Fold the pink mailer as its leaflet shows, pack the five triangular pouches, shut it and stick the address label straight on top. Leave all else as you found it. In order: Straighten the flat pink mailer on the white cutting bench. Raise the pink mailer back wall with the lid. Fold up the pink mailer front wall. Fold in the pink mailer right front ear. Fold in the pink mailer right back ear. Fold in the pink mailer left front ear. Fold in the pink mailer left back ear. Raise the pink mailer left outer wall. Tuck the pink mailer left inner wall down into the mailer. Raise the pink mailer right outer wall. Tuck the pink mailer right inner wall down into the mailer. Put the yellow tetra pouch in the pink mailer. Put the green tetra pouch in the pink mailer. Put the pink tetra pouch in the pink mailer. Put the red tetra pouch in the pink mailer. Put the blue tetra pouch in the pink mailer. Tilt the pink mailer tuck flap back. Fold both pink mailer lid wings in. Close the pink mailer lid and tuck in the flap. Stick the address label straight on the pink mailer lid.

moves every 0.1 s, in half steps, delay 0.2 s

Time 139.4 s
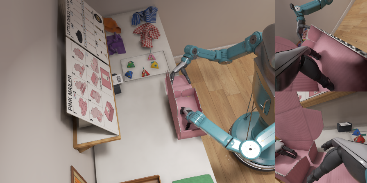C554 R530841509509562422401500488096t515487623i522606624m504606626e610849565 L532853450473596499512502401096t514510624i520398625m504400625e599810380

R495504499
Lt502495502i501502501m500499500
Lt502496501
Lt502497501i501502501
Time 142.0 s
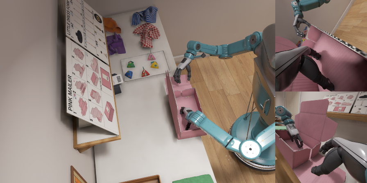C554 R537837514500582443417468454057t515511625i521581626m504584625e612846573 L532853450473596499512502401096t513510623i520397625m504399625e599810380

R528500516526468543500t500503500i500496500 Lt502497501
R529510518527466542500t501513499i499491499m500494499e524500521 Lt502493502i501504501m500501500
R531518521528466544500t500503500i500498500m500498500 Lt502489503i501507502m500503500
R531520521527466545500t500497500i500503500m500501500 Lt502487503i501508502
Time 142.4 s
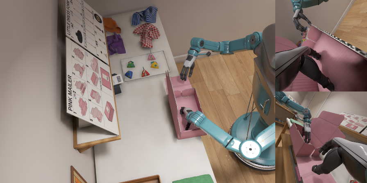C554 R543836518484590459444457429049t515515625i521578626m504580625e615843579 L532853450473596499512502401096t513510624i520397625m504399625e599810380

R531522521526468543500m500502500 Lt502489503i501507502
R531524521527468542500t500496500 Lt502492502i501506502m500499500
R531524521528466544500 Lt502494501i501505501
R531528521526468540500 Lt502495501i501504501m500498500
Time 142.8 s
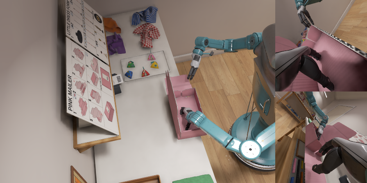C554 R550840523463588470477461411049t515515625i521578625m504579625e623843584 L532853450473596499512502401095t513509624i520397625m504401625e599810380

R529546518520476530500 Lt502496501i501502501
R525570511513484522500 Lm500498500
R510592501511490522500 Lt502496501
R490598494511494526500e548534464 Li501501500m500499500
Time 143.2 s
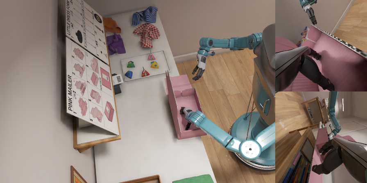C554 R556847527446581476505474403050t515514625i521579625m504579625e634843587 L532853450473596499512502401096t513510623i520398625m504400625e599810380

R459578490508496528500 Lt502497501
R439542488501494525500
R453490491495488515500 Li502500500
R474448495490478506500
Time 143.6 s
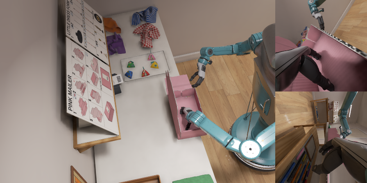C554 R551864526433570477514482403050t515514625i521579625m504579625e643850581 L532853450473596499512502401096t513511623i519399625m504399625e599810380

R479434492483464499500
R472436484477456493500
R466438474471458490500 Lt502497501
R463442466470464485500m498501501
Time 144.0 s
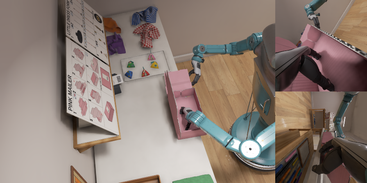C554 R545855523437565457534473410050t515514625i521579625m505579625e632848581 L532853450472596499512502401096t513511623i519399625m504399625e599810380

R461446458476474484500
R458450453487486482500
R455454452497496483500
R454456455504502484500m500502500
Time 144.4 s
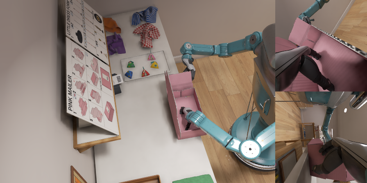C554 R538843515456559433550454427050t515514624i521579625m504579626e612844575 L532853450472596499512502401096t513511623i519399625m504399625e599810380

R454456458511506484500
R453452460514508485500m500502499
R453446468518512487500
R458446472518512491500
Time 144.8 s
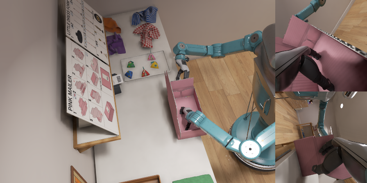C554 R529833506463567436543451424050t515514624i521579625m504579626e598838569 L532853450472596499512502401096t513511623i519399625m504399625e599810380

R475456462516510495500
R494474450514508496500
R504498444517510497500
R508520447523512496500m501500500
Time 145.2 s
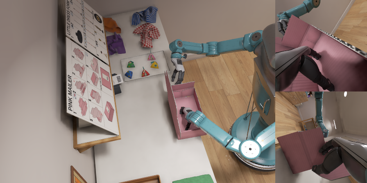C554 R522823499463577447534459416050t515514624i521578625m504580625e588828564 L532853450472596499512502401096t513511623i519399625m504399625e599810380

R509538453532516495500i500504501m501499501
R507550465538518494500i500505501
R506556483540518497500m500499500
R502560496538518498500i500503500
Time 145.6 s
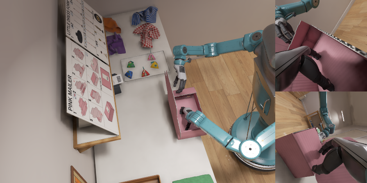C554 R524828490461586467524475406050t515514624i521578626m504580625e585826561 L532853450472596499512502401096t513511623i519399625m504399625e599810380

R500562504529512499500
R498560508518508499500i501500499
R498562515
R495556519i501499500
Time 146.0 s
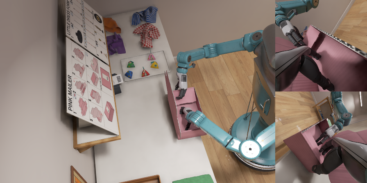C554 R525840490461592493513498401051t515514624i520582626m504579625e584825559 L532853450472596499512502401096t513511623i519399625m504398625e599810380

R495536515i501498500
Ri500497500
Ri500496500
hold
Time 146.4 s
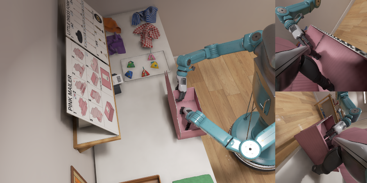C554 R525848493461592495512500401052t515514624i522582625m504580625e587829561 L532853450472596499512502401096t513511623i519399625m504398625e599810380

Ri500496500
hold
Ri500496500
hold
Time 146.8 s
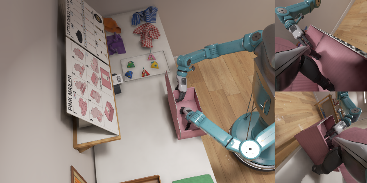C554 R525849493461592495512500401051t515514624i521581625m504580625e587829561 L532853450472596499512502401096t513511623i519399625m504398625e599810380

R497504499503500501500t500504500i500499500m500496500
R496510500511504498500t500505500i499500500m500495500
R495516499517506497500m500495500
R493520500517506497500t500504500m500501500
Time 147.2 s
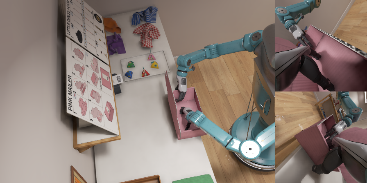C554 R525849493461592497512502401048t515516625i521580625m504578625e587829561 L532853450472596499512502401096t513511623i519399625m504398625e599810380

R495518499515506498500t500504500
R496512500t500504500i501500500
R497506502502500499500t500504500i501500500m500499500
R496504505495498499500t500504500m500499500
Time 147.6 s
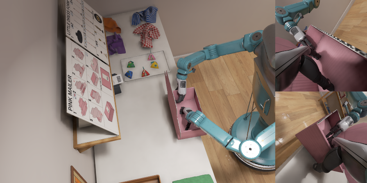C554 R524852493462592508508512401044t515521625i520581625m504579625e585827558 L532853450472596499512502401096t513511623i519399625m504398625e599810380

R496504505492496498500t500504500m500499500
R496504505489496497500t500504500m500499500
R498502504487496498500t500504500i500499500m500499500
R498500504487496498500t500503500
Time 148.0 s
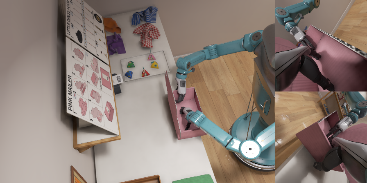C554 R524852493463593504510508401041t515526625i521582625m504580625e585828559 L532853450472596499512502401096t513511623i519399625m504398625e599810380

R497500502487496498500t500503500i500499500m500499500
R497500502487494498500t500503500
R497500502487494498500t500503500
R497502502489496497500t499503500m500499500
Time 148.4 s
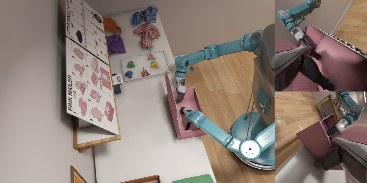C554 R524852493464593494513499401037t516530625i521582625m504581626e587829560 L532853450472596499512502401096t513511623i519399625m504398625e599810380

R497500502489496497500
R498500501487496498500t500503500
R499500503487496498500t500503500
R498502504489496497500t500503500
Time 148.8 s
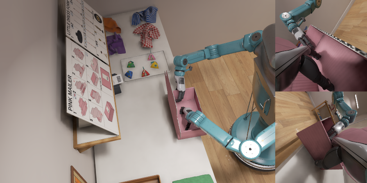C554 R524851493466593485517490402034t515533625i521582625m504581626e588830561 L532853450472596499512502401096t513511623i519399625m504398625e599810380

R497502502489494497500t500503500
R498500501487494498500t500503500
R498500501490496499500t500502499i500497500m500498499
Rt502517493i499487499m500493498
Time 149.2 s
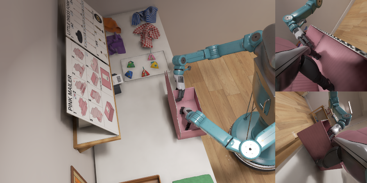C554 R524851494468591475520481404031t515536625i521582625m504581626e589831562 L532853450472596499512502401096t513511623i519399625m504398625e599810380

R497502499t504531484i499477496m500488497
Rt505536480i499475495m500487497
hold
Rt505534481i500477494m500489497
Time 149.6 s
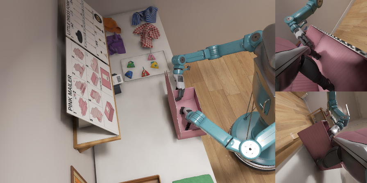C554 R524851494468591472521478405022t516540623i521577625m504576624e589832562 L532853450472596499512502401096t513511623i519399625m504398625e599810380

hold
hold
R500502493517506501500
R502504487537514503500
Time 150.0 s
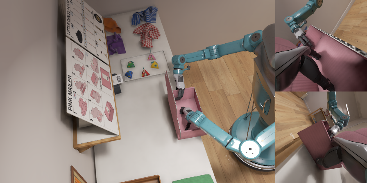C554 R524851494468591472521478405017t516541623i521573624m504573624e590832562 L532853450472596499512502401096t513511623i519399625m504398625e599810380

R501508486548518506500
R502512487546518507500t504535480i499483496m501494499
R500512493
R498510497506502499500
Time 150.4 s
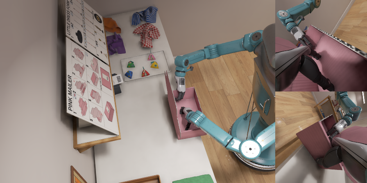C554 R524851494464593498512503401016t516540623i521571623m504570622e587829561 L532853450472596499512502401096t513511623i519399625m504398625e599810380

R497508499495498499500
R499508498492496498500
R500506496489494497500
R499504494489494497500
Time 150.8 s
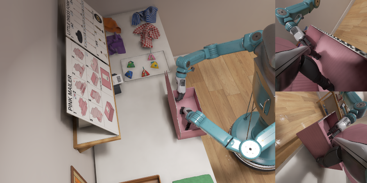C554 R524851494463593502510506401011t515542623i521568623m505569622e585827560 L532853450472596499512502401096t513511623i519399626m504398625e599810380

R499504494489494497500i500488497m500497500
R500502493489496497500t505534480i500485496m500494499
R500500493487496498500t505532481m500494499
R500500493486494499500t505531482
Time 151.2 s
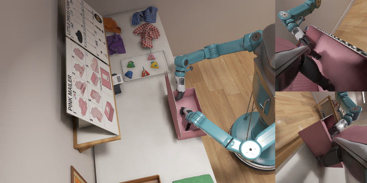C554 R523852495465593493513498401004t515547621i521565623m505567622e587829561 L532853450472596499512503401096t513512623i519400626m504398625e599810380

R502498492486492499500m500493498
R502498492487494498500
R500498493487494498500t505531481
R500498493486494499500i499486495m500493497
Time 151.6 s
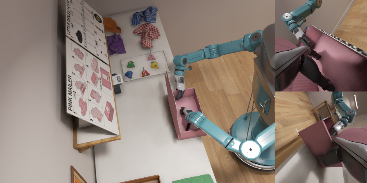C554 R523852495466593484516489402004t515547622i521565624m505566623e588830562 L532853450473596499512503401096t513512623i519400626m504398625e599810380

R500496493486492499500
R500496493485492498500
R501496495486494499500t505531481
hold
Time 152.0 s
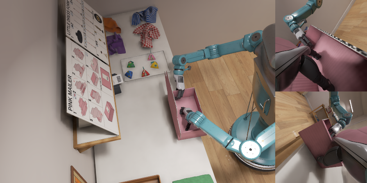C554 R523852494467592478519483403004t515546623i521564623m505565623e589831562 L532853450472596499512503401096t513512623i519400626m504398625e599810380

Ri500489497
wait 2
R502500492510500501500
R503502489530508503500
R502506485538512505500t504532481i499488496
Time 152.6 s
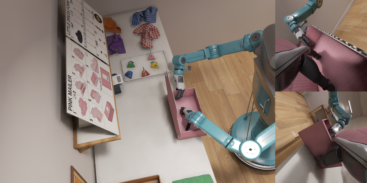C554 R523851494467592477518482403004t515545623i521564623m505565623e589832562 L532853450472596499512503401096t513512623i519400626m504398625e599810380

R502508485538514505500i499487495m500493497
hold
R500506493500500500500t505533480i500488496
R500506496489496497500i500489497
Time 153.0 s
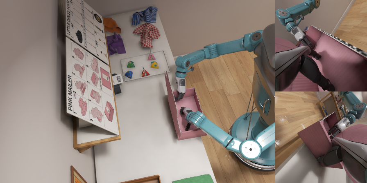C554 R524851494463593504509508401004t515546623i521564623m505565622e585827560 L532853450472596499512503401096t513512623i519400626m504398625e599810380

R498506497489494497500
R500504496489494497500
R500504496487494498500
R500504496487494498500
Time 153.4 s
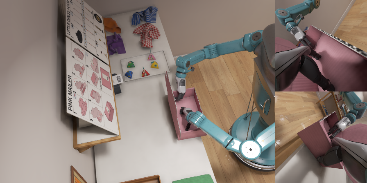C554 R524851494463593501510505401004t515546623i521564623m504565622e586827560 L532853450472596499512503401096t513512623i519400626m504398625e599810380

R500502496487496498500
R499502494487496498500
R499502494487494498500
R500500493486494497500t505531481m500492496
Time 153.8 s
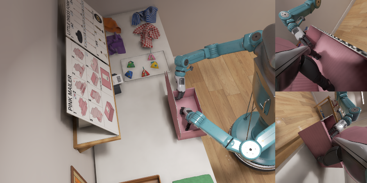C554 R523851495464593492514496401004t515546622i521565624m504565623e587829562 L532853450472596499512503401096t513512623i519400626m504398625e599810380

R500500493486494497500
R500498493487494498500
R500498493487494498500
R500498493486494499500
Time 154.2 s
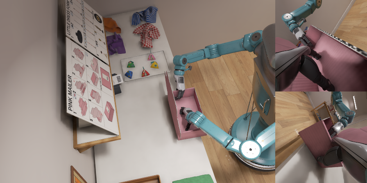C554 R523851495466593482517488402004t515546622i521565624m504565623e588830562 L532853450473596499512503401096t513512623i519400626m504398625e599810380

R500496496486494499500
R500496496487494498500t504531482
hold
hold
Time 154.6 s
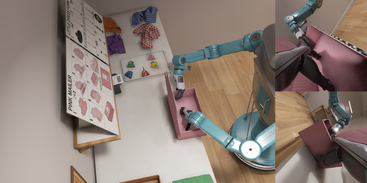C554 R523851494467591476519482404004t515545623i521564624m504564622e589831562 L532853450472596499512503401096t513512623i519400626m504398625e599810380

R502498496486494511500t504530483i500492497m500495497
R503498498479492524500t503523489i500497499m500497498
R505502501475488529500t500518492i500501500m500499499
R507506503477486528500t498516493i500504501m500501500
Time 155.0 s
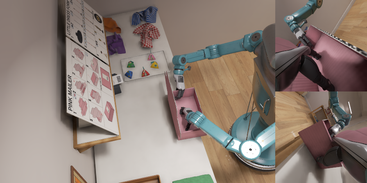C554 R523851494465590475520481404004t516544623i521563623m504564622e590832563 L532853450473596499512503401096t513512623i519400626m504398625e599810380

R507514503482488525500t495516494i500504501m500502501
R507522503487490522500t494516494m500505503
R506528506490490518500t497517494i500497500
R506532506491490517500t497517494i500497500m500503502
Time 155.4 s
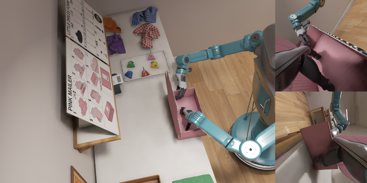C554 R523850493451580466526476406013t520538625i521569624m504564621e595836565 L532853450472596499512502401096t513512623i519399626m504398625e599810380

R506534506493490516500t497516494i500498500m500502501
hold
R504528507499492503500t496515495
R503518505506496494500i500499500
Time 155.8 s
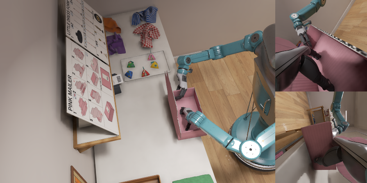C554 R523849493447577465526476407017t520537625i521569625m504569624e597838566 L532853450472596499512502401096t513512623i519399626m504398625e599810380

R501508502513500487500
R499498498517504485500
R498496497509502492500t502512497i500497500m500499500
R500496496502500499500t501511497
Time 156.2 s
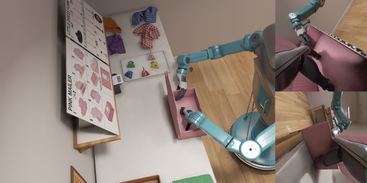C554 R524850494453584473522481404013t516541624i521569625m504569625e594835565 L532853450472596499512503401096t513512623i519400626m504398625e599810380

R501500497m500498500
Rt500511496
hold
Rt501520491i500494498m500497499
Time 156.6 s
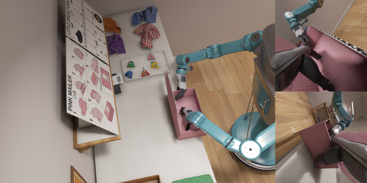C554 R524849494456587478520485403009t516543625i521566625m504568625e592833565 L532853450473596499512503401096t513512623i519400626m504398625e599810380

Rt503532483i500485495m500492497
Rt505538477i499481493m500490496
hold
Rt505538478
